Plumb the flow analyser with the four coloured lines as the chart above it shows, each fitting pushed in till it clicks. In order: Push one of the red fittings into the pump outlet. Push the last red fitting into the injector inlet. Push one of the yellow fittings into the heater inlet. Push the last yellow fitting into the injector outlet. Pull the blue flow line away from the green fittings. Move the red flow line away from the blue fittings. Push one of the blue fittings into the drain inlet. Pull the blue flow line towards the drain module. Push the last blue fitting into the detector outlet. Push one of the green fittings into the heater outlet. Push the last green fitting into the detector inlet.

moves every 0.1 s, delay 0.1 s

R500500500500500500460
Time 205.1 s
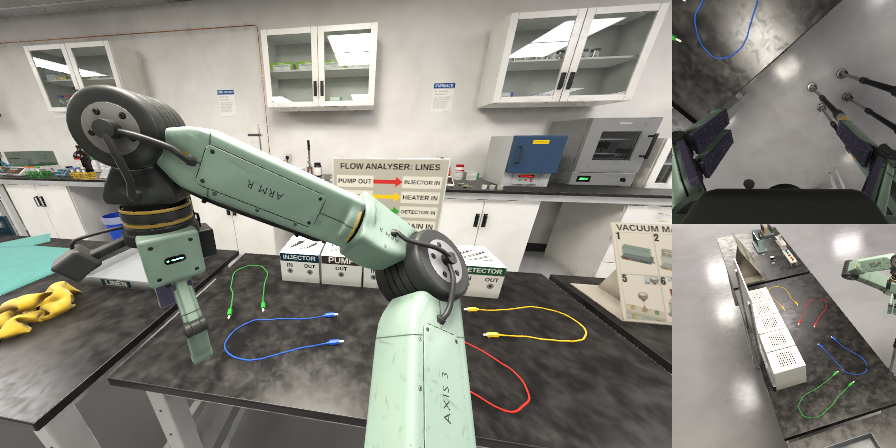C521 R449557312497600500569502427120e529541320 E520520

R501500501500500500460
R501500503500500500460
R501500503500500500460
R501500501500500500460
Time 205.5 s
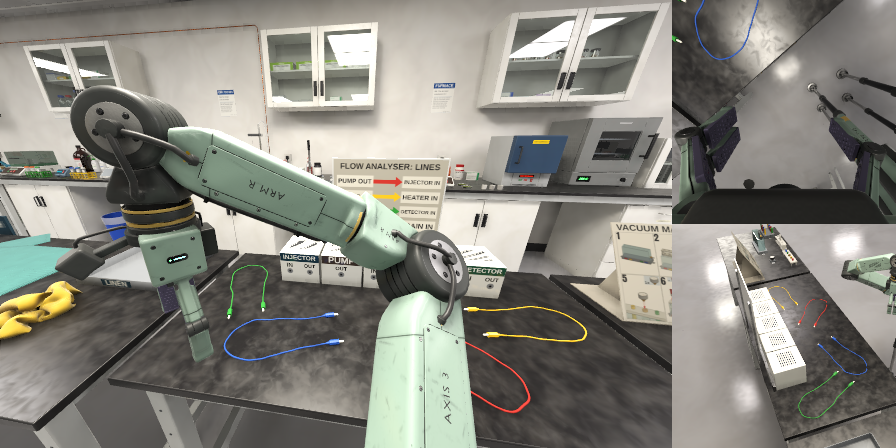C521 R450557312497600500569502427102e529541320 E520520

R501500500500500500460
R500500500500500500460
R500500500500500500460
R500500500500500500460
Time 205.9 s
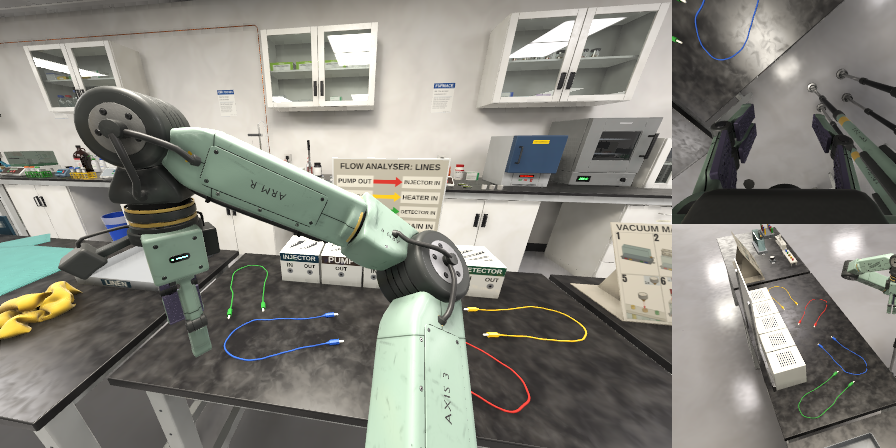C521 R450557312497600500569502427066e529541320 E520520

R500500500500500500468
hold
hold
hold
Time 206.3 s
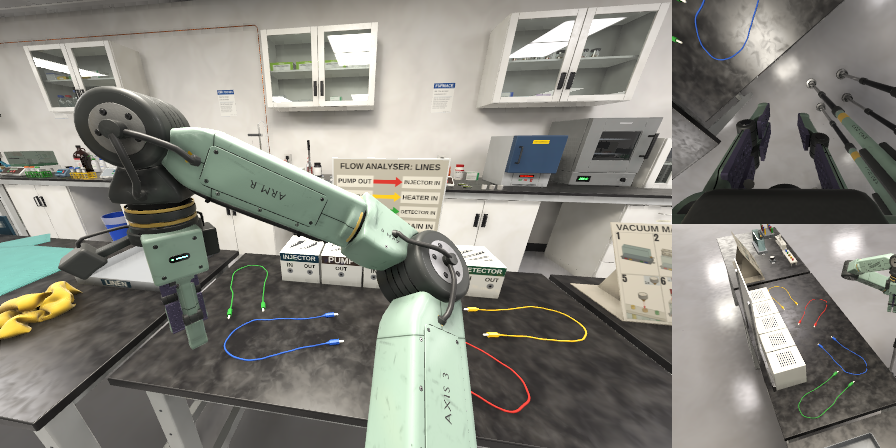C521 R450557312497600500569502427030e529541320 E520520

B505500498
B517501493
B533502486
B547502480
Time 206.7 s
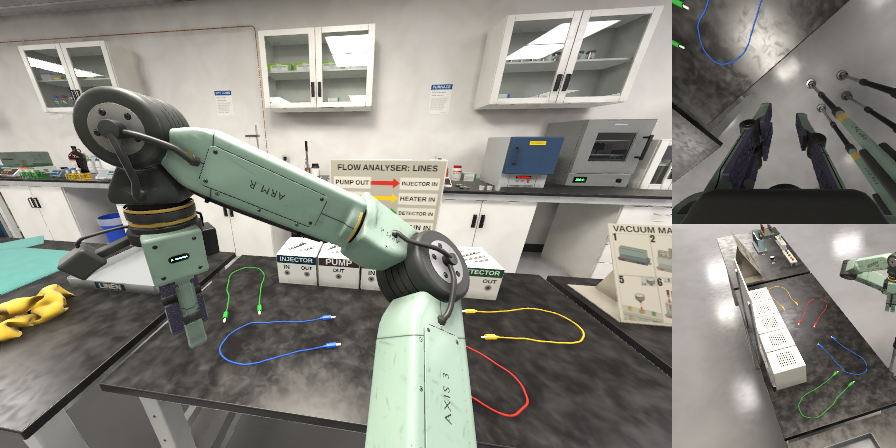C520 R450557312497600501569502427029e529541321 E520520

B555502477
B554502477
B547501480
B534501485
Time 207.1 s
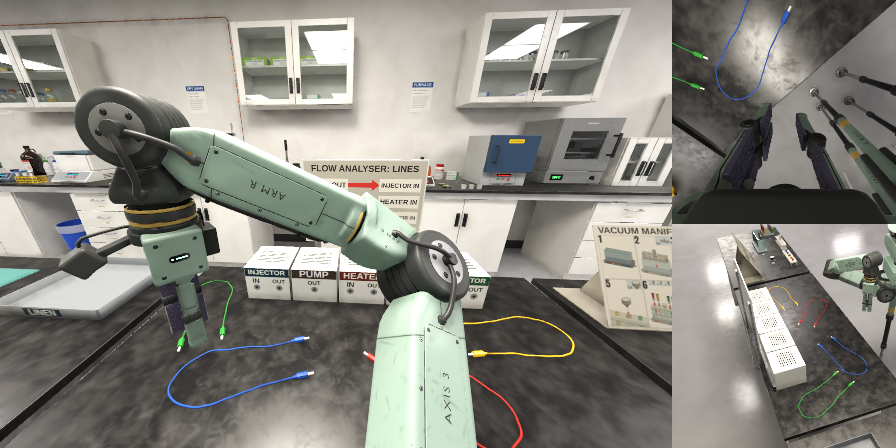C521 R450557312497600500569502427029e527541318 E520520

B517501492
hold
hold
hold
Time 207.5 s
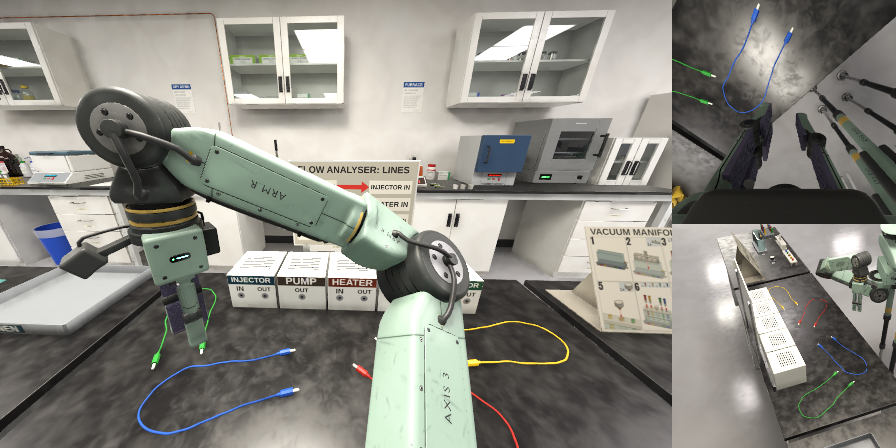C520 R450557312497600500569502427029e529541320 E520520

hold
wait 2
E499504
E492522
E483548
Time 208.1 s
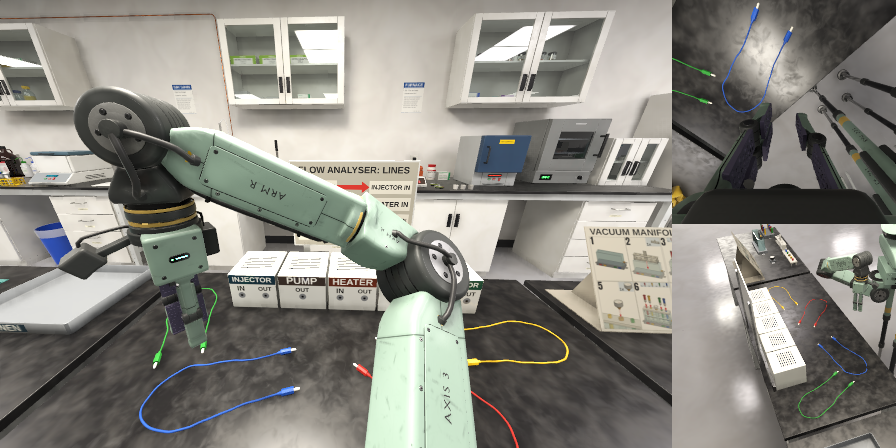C521 R450557312497600500569502428029e529541320 E520521

E476569
E476570
E483550
hold
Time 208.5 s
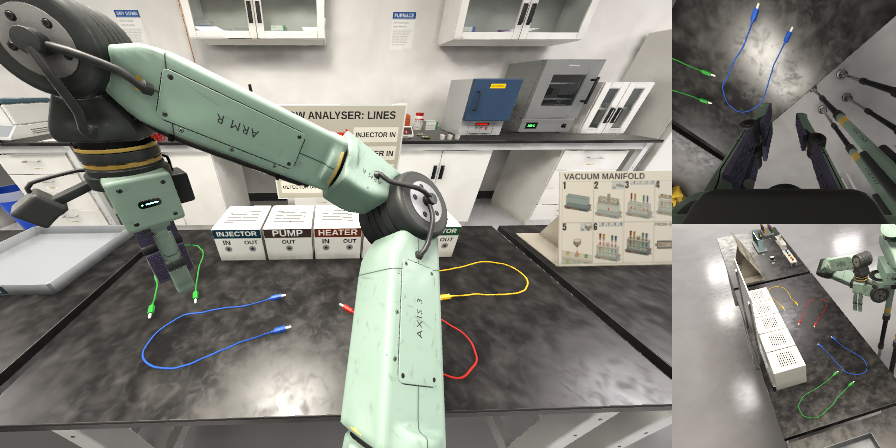C534 R443552310497600500574502433029e522536324 E516534

hold
hold
hold
hold
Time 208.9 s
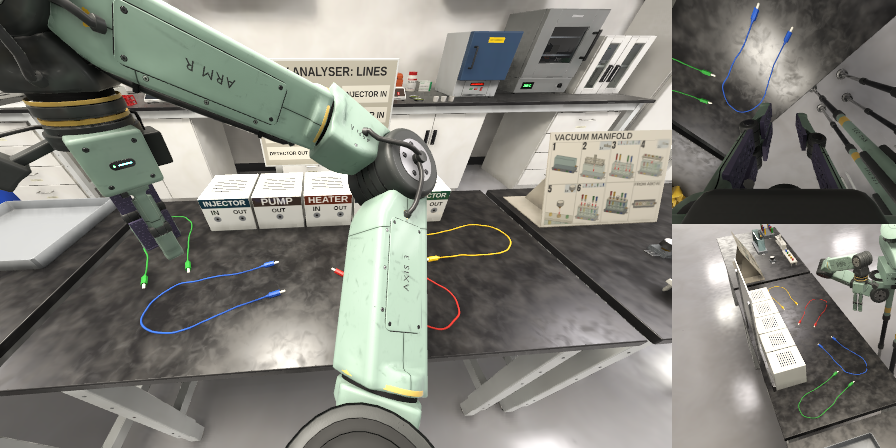C539 R441550309497600500576502436029e519535325 E514539

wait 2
R500500499
R499501497498500501500
R497503495496500502500e504501500
R495504492494500503500e506501499
R494504489491500505500e508502499
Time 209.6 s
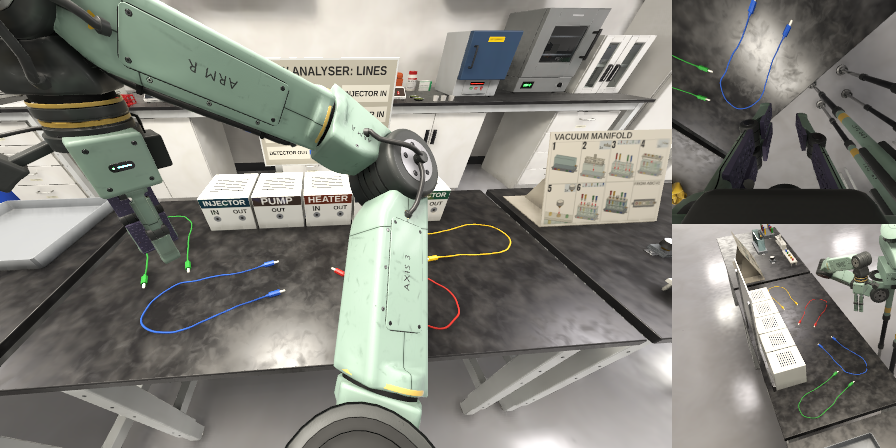C539 R440551307495600496576501436029e519535325 E514539

R493504486489501506500e510504500
R492503483487502507500e511504500
R490502480484502508500e513505500
R488499478482503509500e515506499
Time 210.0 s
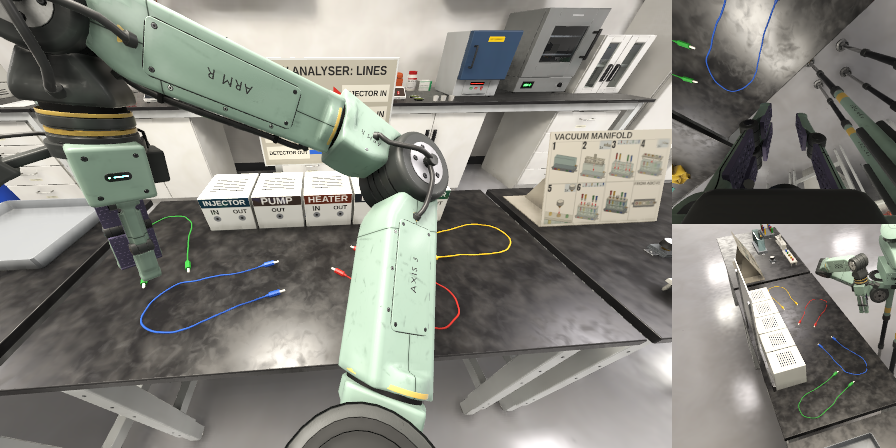C539 R437552301487597480575497434029e523536325 E514539

R487496477480505510500e516507499
R486491477477506512500e519507498
R484485478475508513500e521508497
R482479480473511513500e522509496
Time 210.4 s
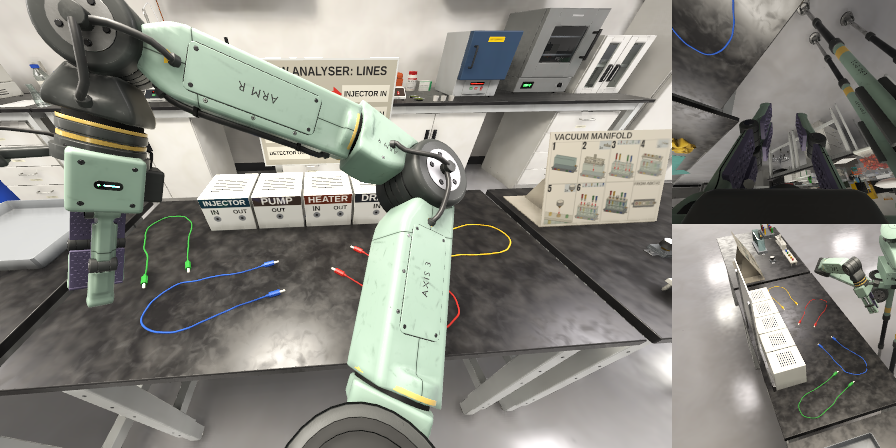C539 R431550291470584454572488432029e529538324 E514539

R482473484471513513500e524509495
R481465490468516514500e526510494
R482458498466520513500e528510492
R486453505464522510500e529510490
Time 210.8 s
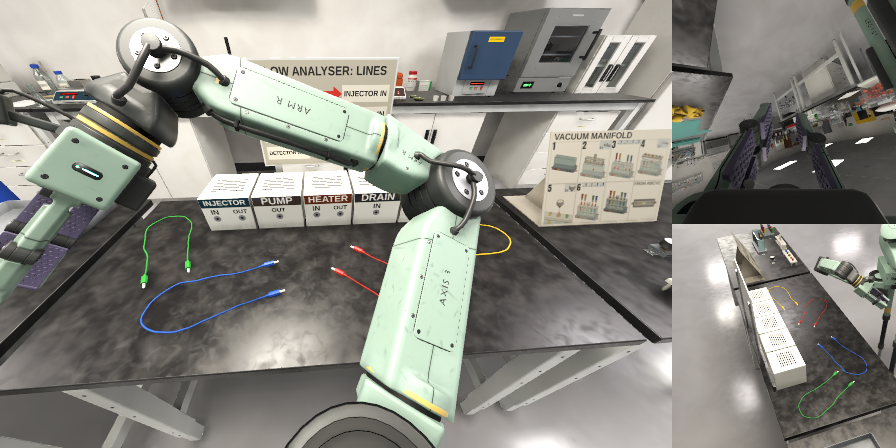C539 R423538285446552434561470427029e538541322 E514539

R491448512461524508500e532512488
R496447520458526506500e534513485
R502447528454526505500e536512481
R508451536452525504500e536511478
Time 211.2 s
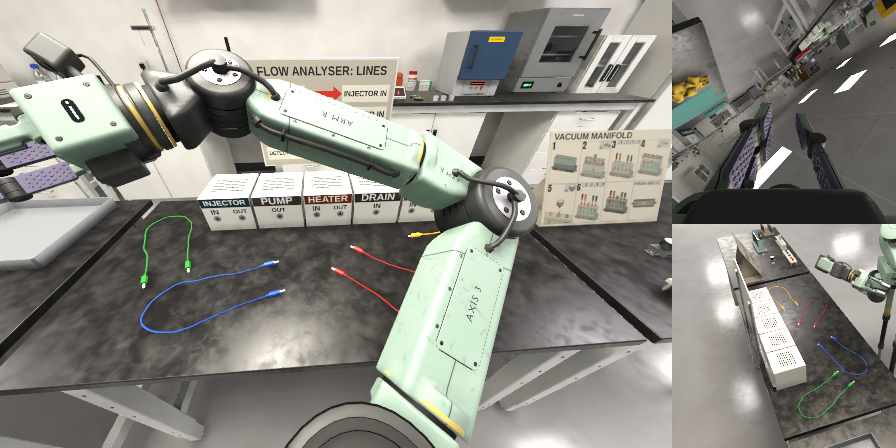C539 R420517291420508441540435436029e551544317 E514539

R513457545449525503500
R518468551449524503500
R525479558446524503500
R531492561446524504500
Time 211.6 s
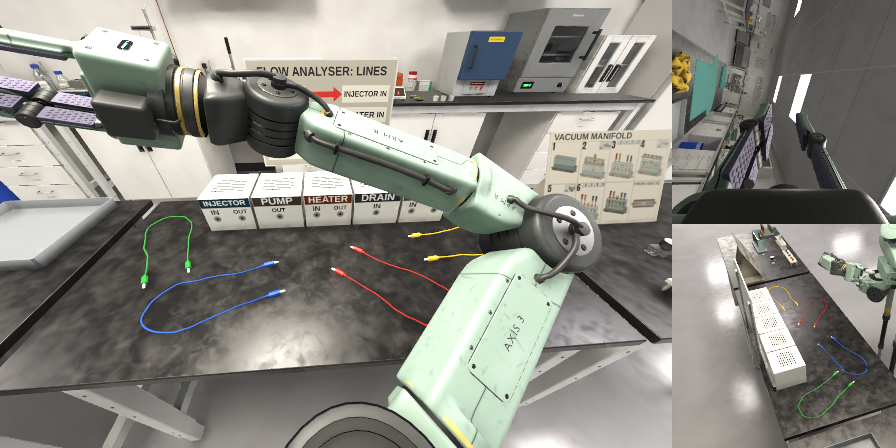C539 R425501310405475480529406484029e565549307 E514539

R537506561447523505500
R541520558448523506500
R546533553448524506500e525511465
R549545544450524506500e522510465
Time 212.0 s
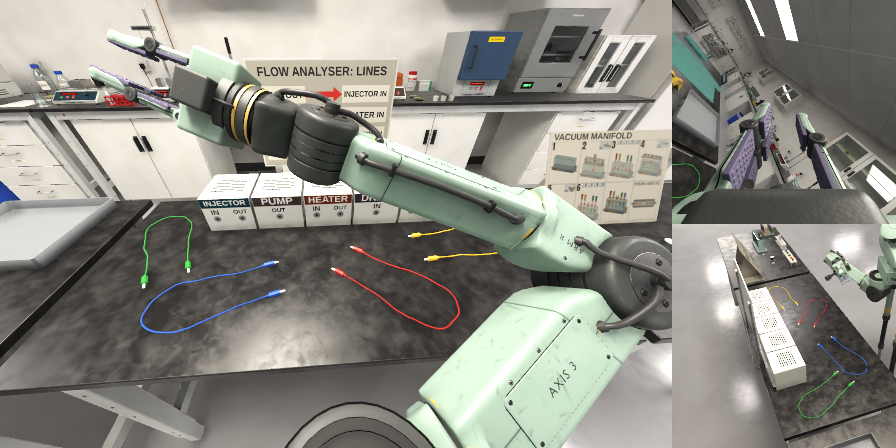C539 R441505335410473533540419543029e577553294 E514539

R552556536451524506500e519509464
R551562527456524504500e516507467
R548568520460524500500e511505474
R544570515466523495500e507505484
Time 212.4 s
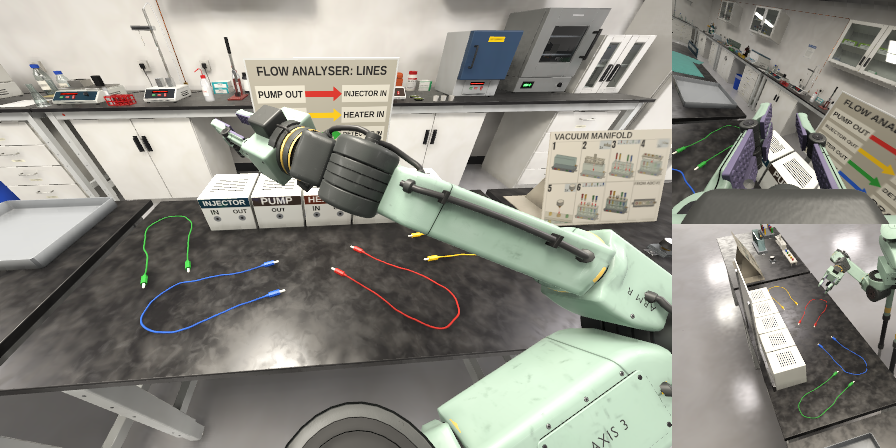C539 R462528349429502571564462566029e585558279 E514539

R538569510472520489500e502504496
R532566506476515484500e499503505
R527561502479510481500e496501511
R524557498481507479500e495501515
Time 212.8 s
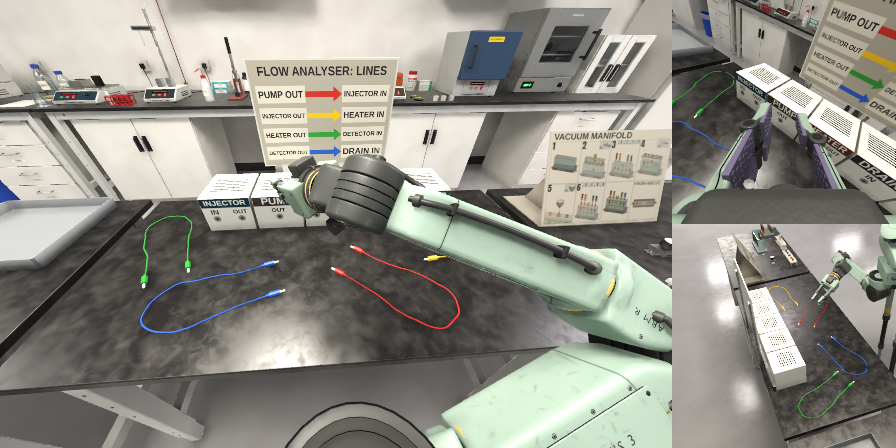C539 R479560352455545577576474560029e587562277 E514539

R523552494483505478500e494501517
R523547490484503479500e493502516
R522541487484501480500e495502514
R520534486485500482500e495501513
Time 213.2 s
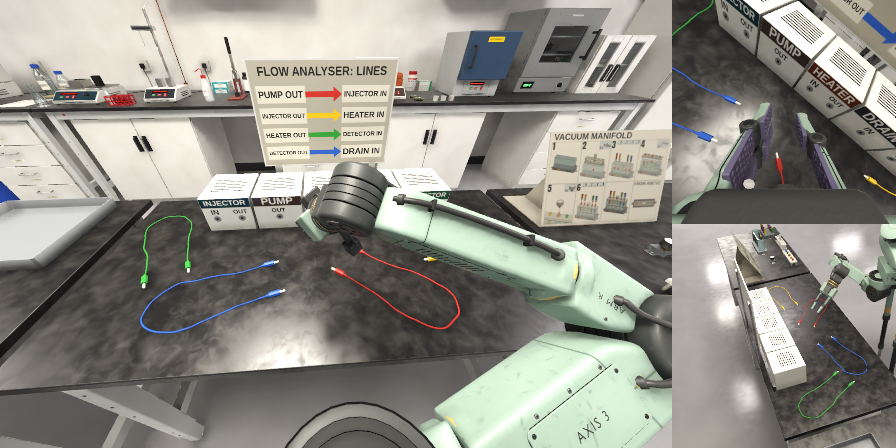C539 R488578349473570567571468562029e586563282 E514539

R518529486487499484500e494501512
R516524487489499485500e496501511
R514519488490498487500e495500510
R512515489491498489500e496501509
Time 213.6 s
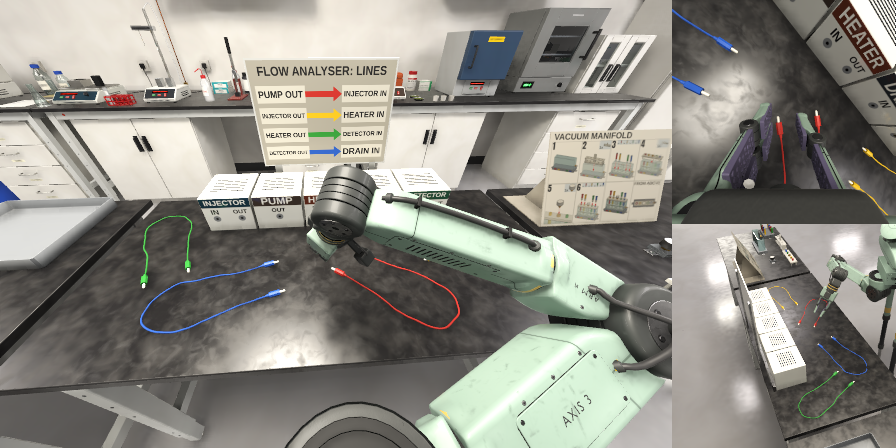C539 R496590343491585551562465570029e584565287 E514539

R510511491493499492500e497501506
R507507493495499494500e498501505
R505505496497499496500
R502502498498500498500
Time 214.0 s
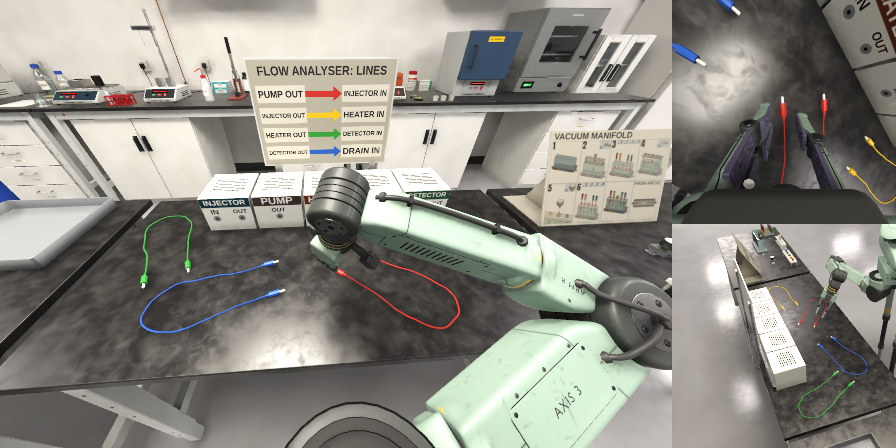C539 R499593340498589545558465574029e583566288 E514539

hold
hold
hold
R502504503496500500500
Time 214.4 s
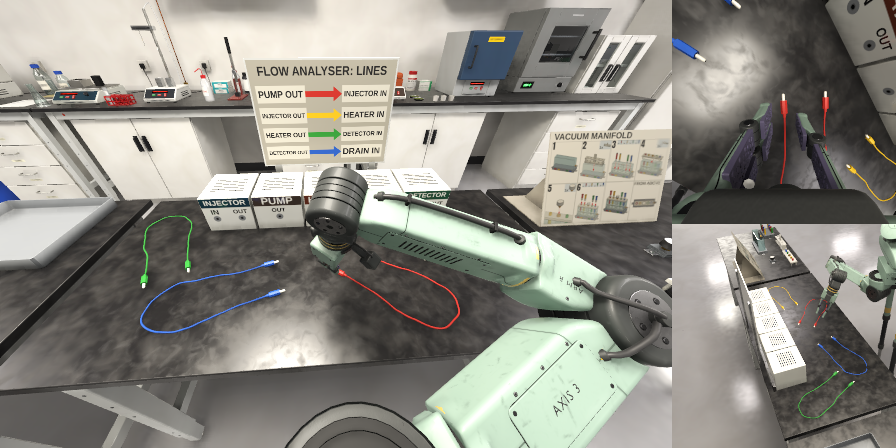C539 R499594339499590544557465574029e583565289 E514539

R504510506490500499500
R507520510481499499500e495488505
R510527514475499499500e492488510
R511529514475500499500
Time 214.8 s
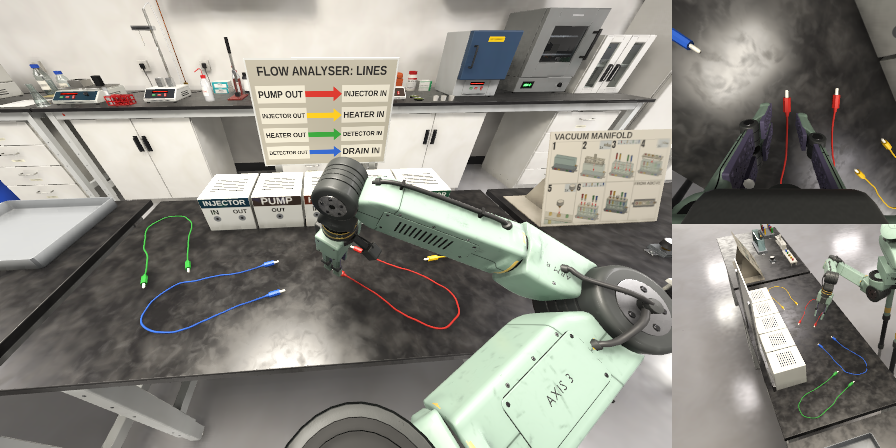C539 R501600342500597525557480580029e582564291 E514539

R508529511479500499500e491503517
R505524506488500499500e494493507
R502517503e499493500
R500510501500500500500e501500499
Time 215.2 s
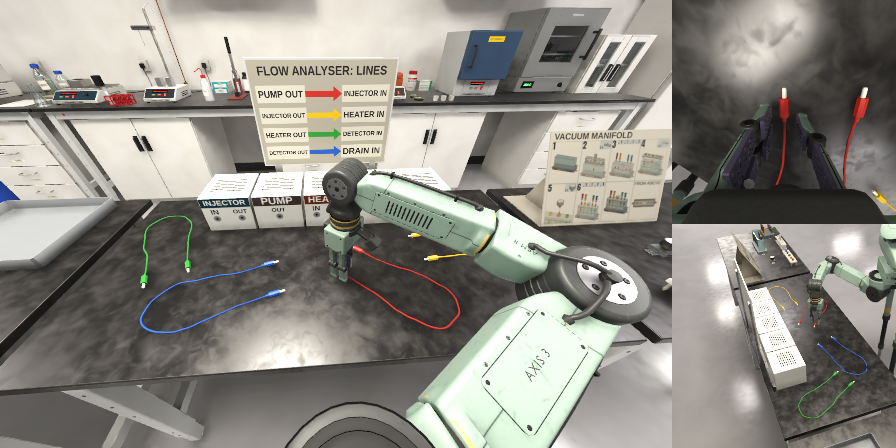C539 R504611346501600500556500583029e578563296 E514539

R500506500e501502499
R500503500
hold
R500500500
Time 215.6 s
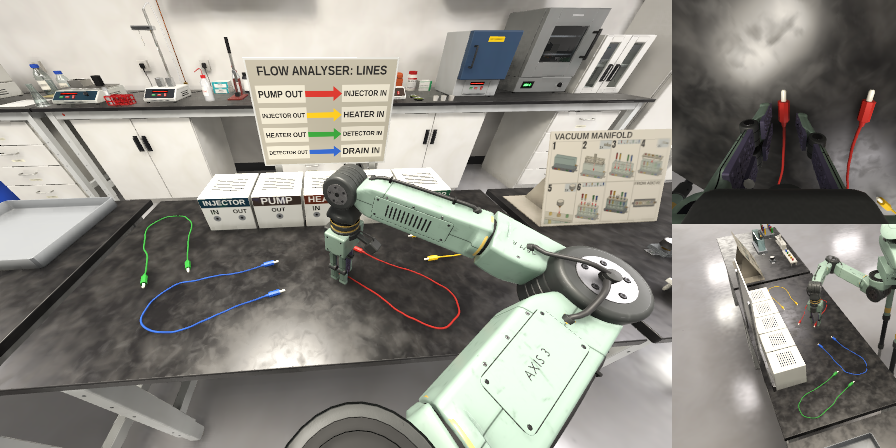C539 R504613347500600500556500583029e578563296 E514539

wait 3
R500501500
R500502499
R500503499500499500500
R500504500
R500504500
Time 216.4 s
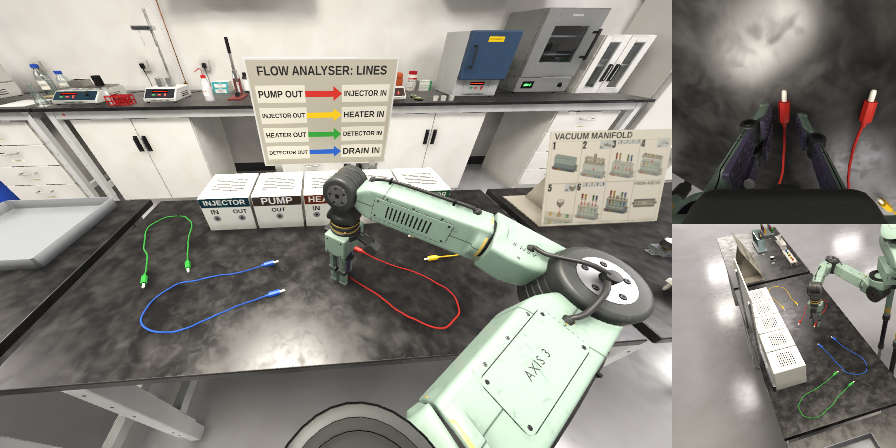C539 R504614346500600500556499583029e578563296 E514539

R500504500
R500500500
hold
hold
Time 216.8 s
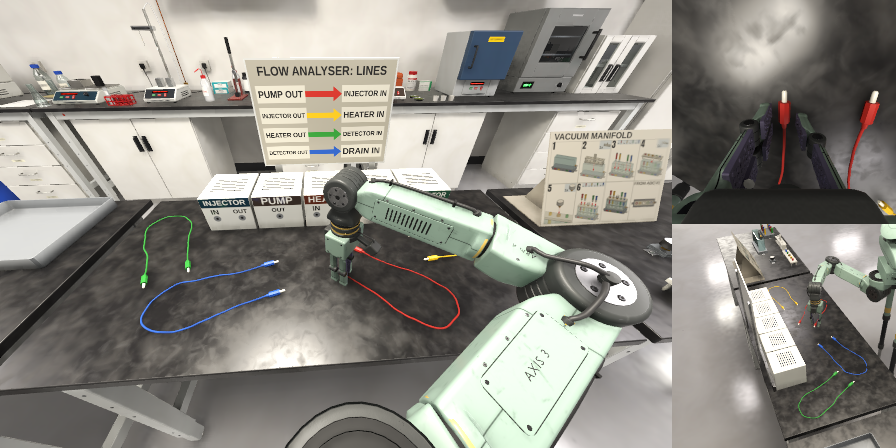C539 R504614346500600500556500583029e579564296 E514539

hold
hold
hold
R500500500500500500470
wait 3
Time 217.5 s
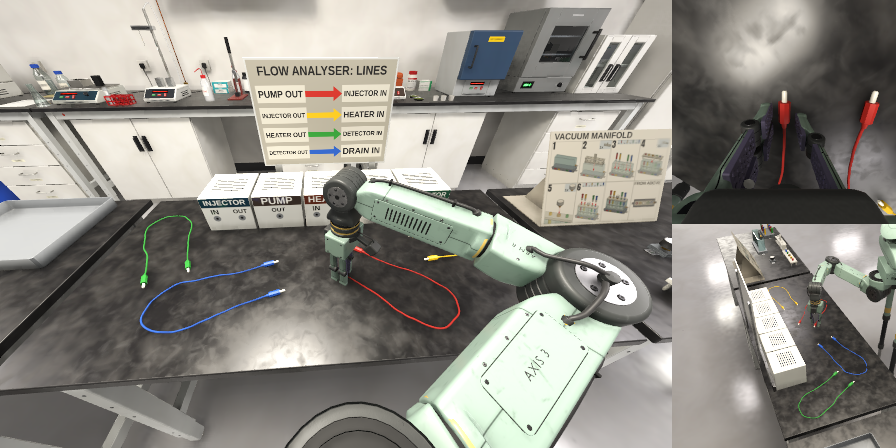C539 R504614346500600500556500583025e579563296 E514539

hold
hold
hold
hold
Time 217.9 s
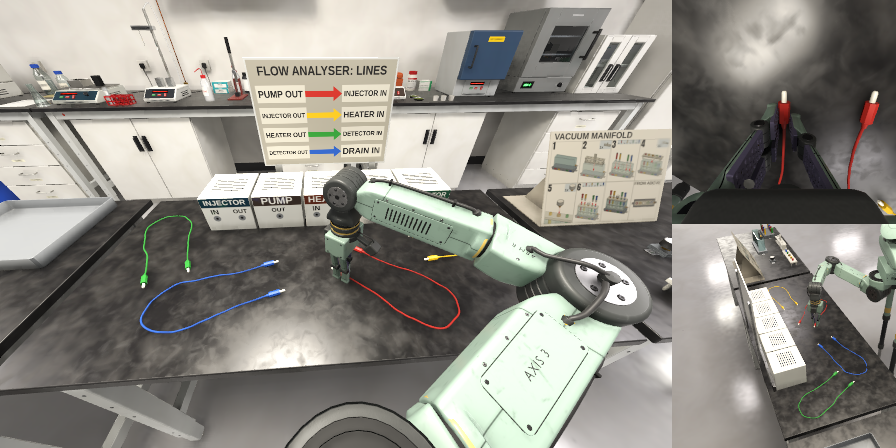C539 R504614346500600500556500583012e579563296 E514539

hold
hold
R500495500
R500488500502501500500
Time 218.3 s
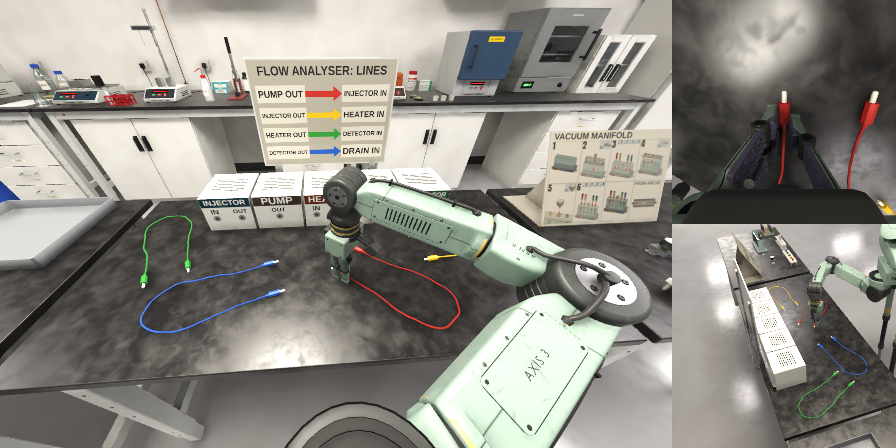C539 R504614346500600500556500583012e579563296 E514539

R497477502505503501500
R492469505508506502500
R479466513515512505500e496481498
R466469521522518508500
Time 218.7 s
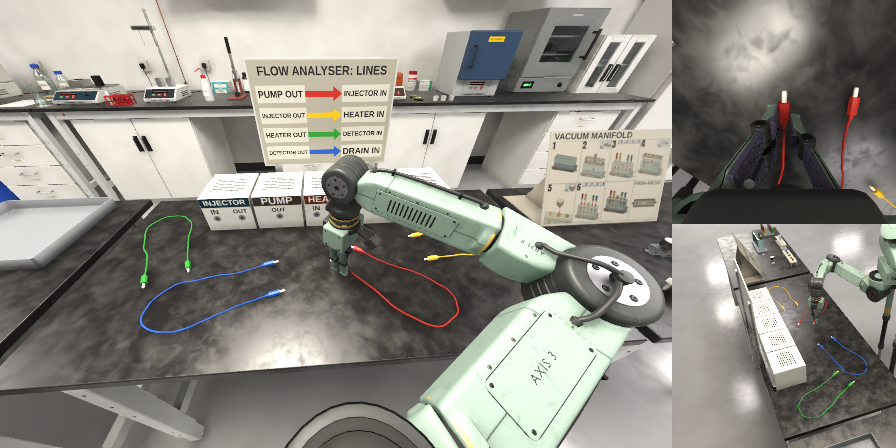C539 R502604348499600509561494579012e578558295 E514539

R455475527524522511500
R450482530521523514500
R448490530511524514500e470486531
R446497530501524513500e460486539
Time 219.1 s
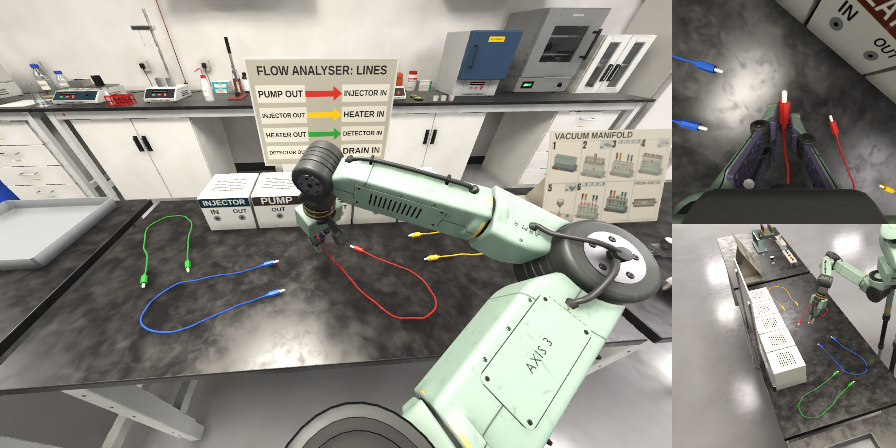C539 R486594358492592538581484556012e573553300 E514539

R447505529490524510500
R451511529482523507500
R461515530479519502500
R471517530479515499500
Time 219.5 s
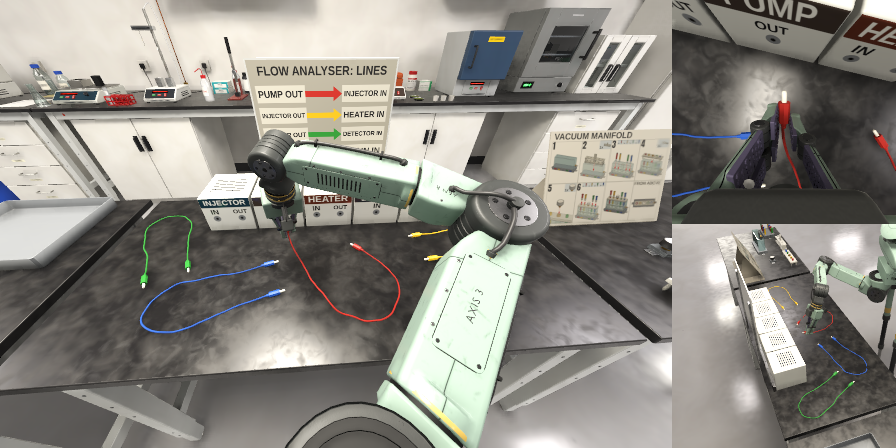C539 R464596370492595530597501525012e552549318 E514539

R483516526482510497500
R492513522486506496500
R497509515492503497500e476504510
R499506509495502498500e486502505
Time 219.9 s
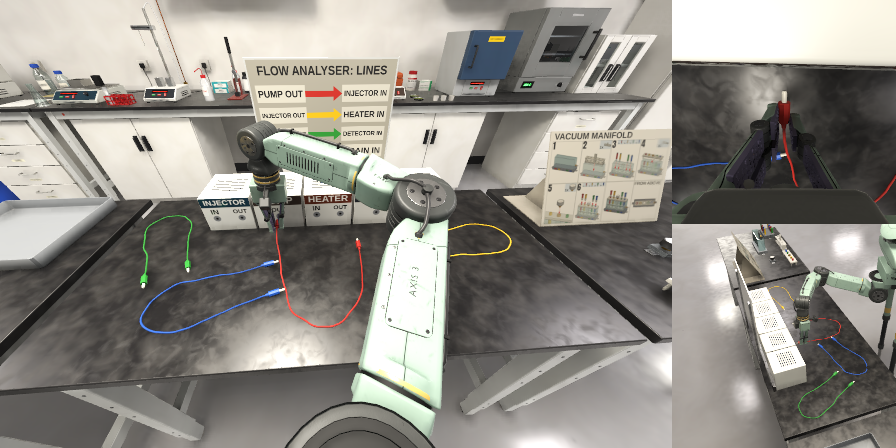C539 R456602381498600504600502508012e532554330 E514539

R500503504e494500502
hold
hold
hold
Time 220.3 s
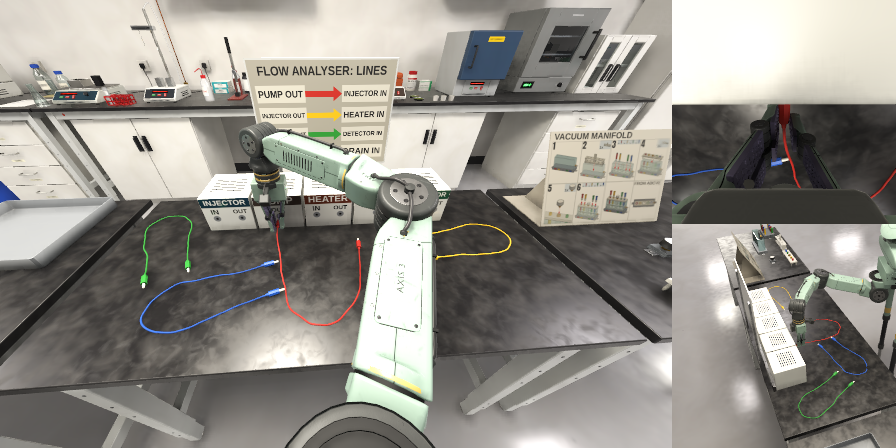C539 R455604384500600500600500506012e528554331 E514539

R500500501
R499500502
R499500504
R500500505
R500500506
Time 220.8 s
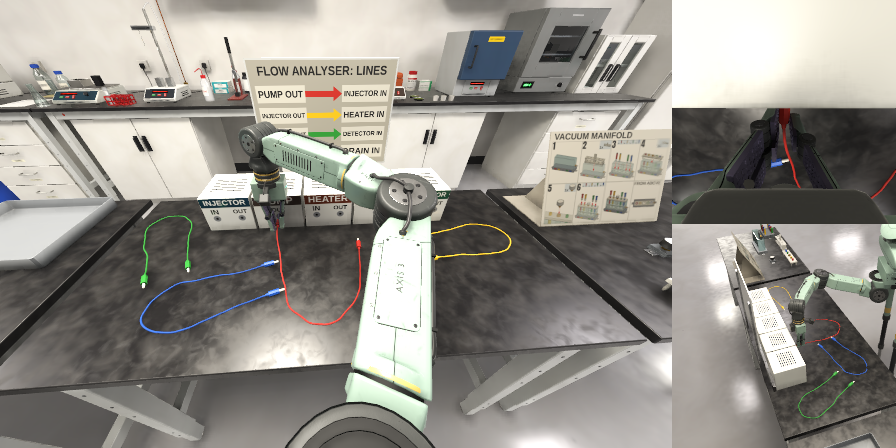C539 R455604384500600500600500506012e528554332 E514539

R499500505
R499500505
R500500506
R500500506
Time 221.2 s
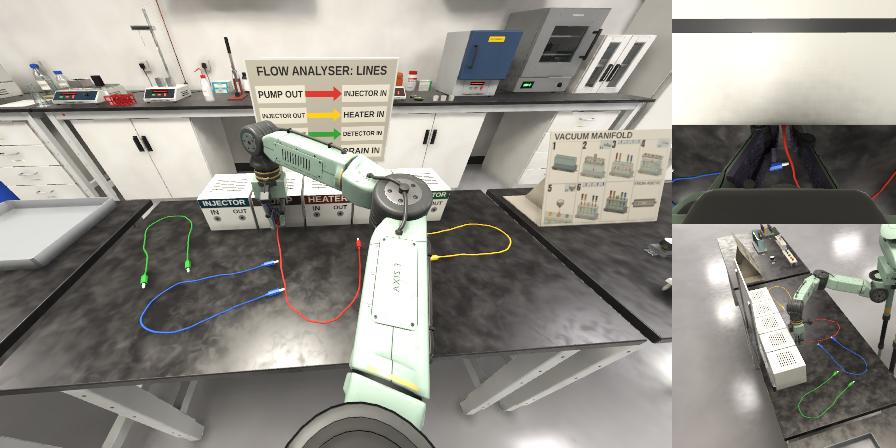C539 R455604387500600499600500506012e526555332 E514539

R500500507
R500501508501500500500
R500501508
R500501510
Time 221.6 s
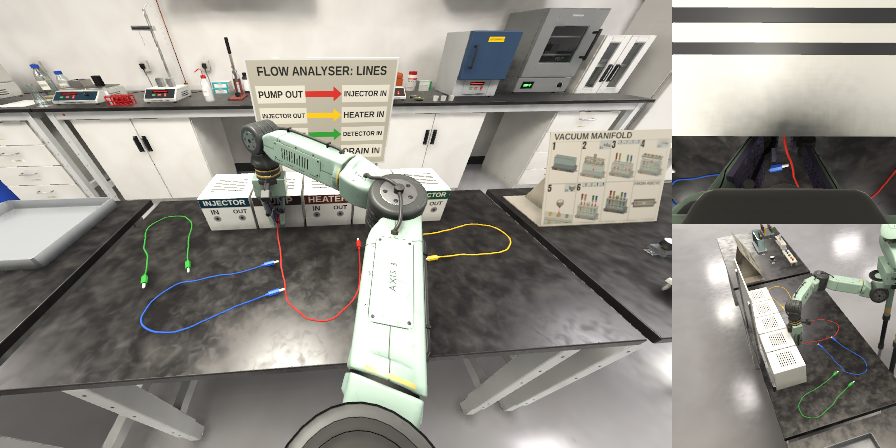C539 R455603388500600499600500507012e524555333 E514539

R500501511
R500501510
hold
R500501506
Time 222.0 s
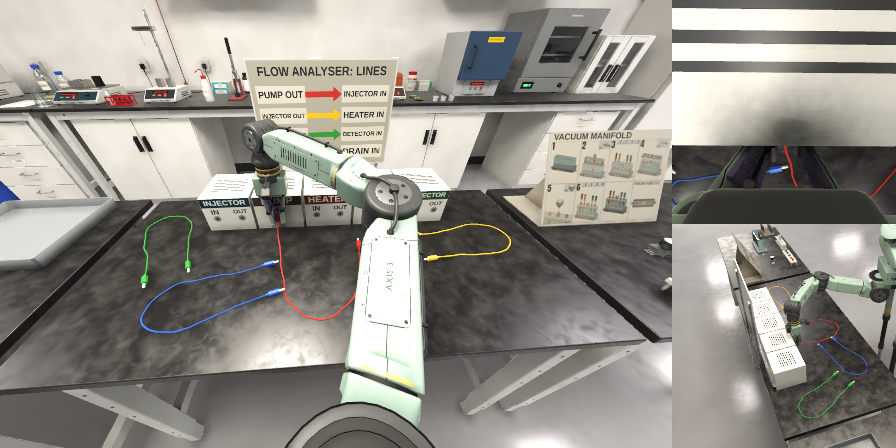C539 R455603390500600498600500507012e523556334 E514539

R501501504
R501501502
R501501499
hold
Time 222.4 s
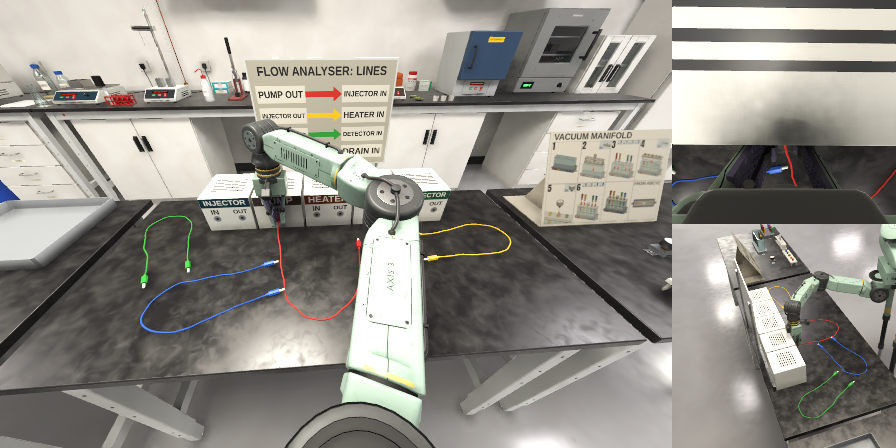C539 R455603390500600499600500507012e524556333 E514539

hold
R501500499500500500510
R501500499500500500509
hold
